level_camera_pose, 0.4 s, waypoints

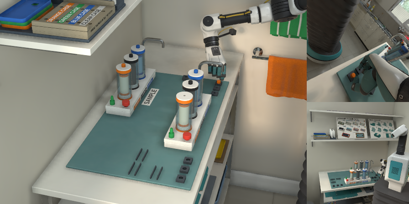R 268 1028 1916, 1 100 -2, 23 -2 -97, 15, tips 17 26 106, 17 68 107, 7 44 74, -10 40 66, -22 39 60. Base. Camera 1889, 0 51 86, 100 1 0
R567757729501600498523498403015t500500500i500500500m500500500r500500500l500500500 B500500500

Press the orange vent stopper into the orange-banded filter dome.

R567759730501600498523498403015i500501500
